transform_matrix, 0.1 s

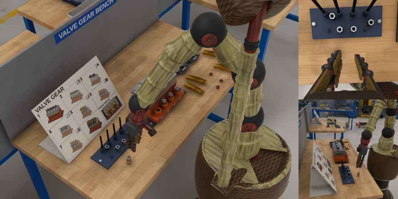R 377 282 102, 15 1 -99, 16 -99 1, 33. Base. Camera -424 941 1451, 50 -47 -72, -70 -71 -2
matrix: 0.977 0.157 0.147 0.377 0.157 -0.988 0.014 0.282 0.147 0.009 -0.989 0.102; gripper: 0.033
base: 0.000 0.000 0.000

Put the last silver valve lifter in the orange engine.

matrix: 0.977 0.159 0.141 0.366 0.157 -0.987 0.026 0.316 0.143 -0.003 -0.990 0.094
